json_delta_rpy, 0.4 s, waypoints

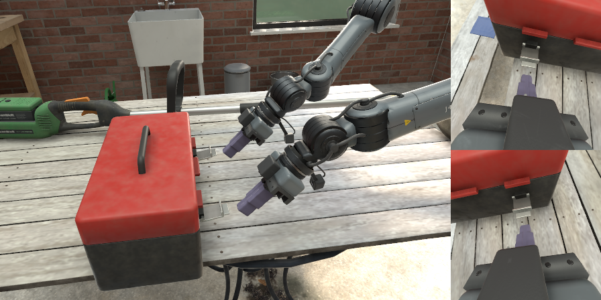R 617 -19 834, 71 0 -71, 0 -100 0, 0. L 616 206 835, 71 0 -71, 0 -100 0, 0. Camera 717 714 1280, -10 -85 -51, -99 13 -2

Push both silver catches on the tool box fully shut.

{"right": {"position": {"x": 24.9, "y": 0.4, "z": -3.8}, "rotation": {"roll": 0.1, "pitch": 0.1, "yaw": 0.1}}, "left": {"position": {"x": 24.6, "y": 0.3, "z": -4.2}, "rotation": {"roll": -0.1, "pitch": 0.0, "yaw": 0.0}, "grip": 0.01}}
